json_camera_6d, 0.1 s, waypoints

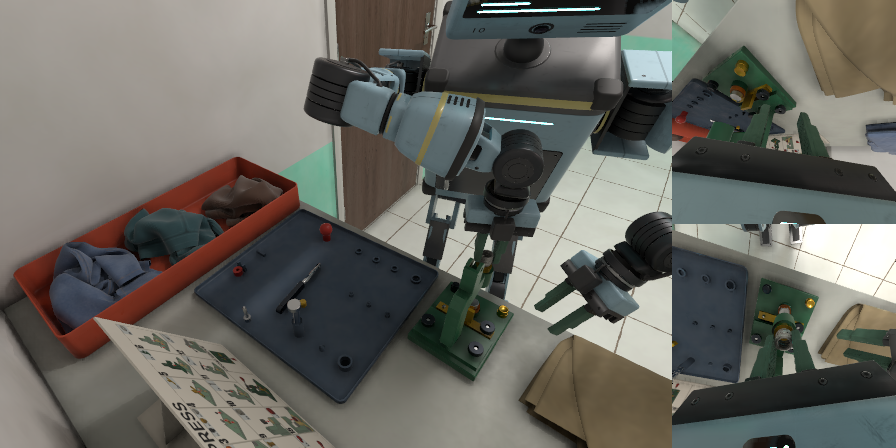R 285 59 701, 4 76 65, 98 9 -17, 22. L 387 168 672, -53 68 51, 7 64 -77, 40. Base. Camera 701, -5 -77 -64
{"right": {"position": [0.285, 0.059, 0.701], "rotation": [0.192, -0.644, 0.741, 0.981, 0.092, -0.173], "gripper": 0.022}, "left": {"position": [0.387, 0.168, 0.672], "rotation": [0.846, 0.368, 0.387, 0.074, 0.637, -0.768], "gripper": 0.040}, "base": [0.000, 0.000, 0.000]}

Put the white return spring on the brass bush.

{"right": {"position": [0.286, 0.062, 0.704], "rotation": [0.191, -0.643, 0.742, 0.981, 0.092, -0.173], "gripper": 0.000}, "left": {"position": [0.387, 0.168, 0.672], "rotation": [0.846, 0.368, 0.387, 0.074, 0.636, -0.768], "gripper": 0.040}, "base": [0.000, 0.000, 0.000]}
